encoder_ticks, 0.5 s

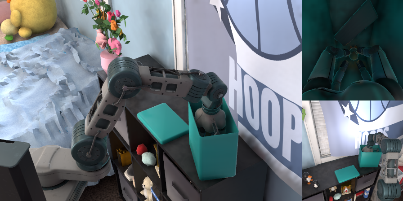R joints 84 -16 24 92 -21 62 -116, 299 -515 60, 16 6 -99, 37 92 12, 36, tips 0 -24 157, 32 0 160, 0 31 160, -32 0 160. Torso joints 582. Camera -782 -682 1051, 76 26 -60, 27 -96 -7
3003,1862,2318,3100,1806,2754,727,36,0,-24,157,32,0,160,0,31,160,-32,0,160,582

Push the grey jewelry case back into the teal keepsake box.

2953,1845,2266,2935,2008,2991,619,34,0,-23,157,29,0,158,0,29,157,-29,0,158,582
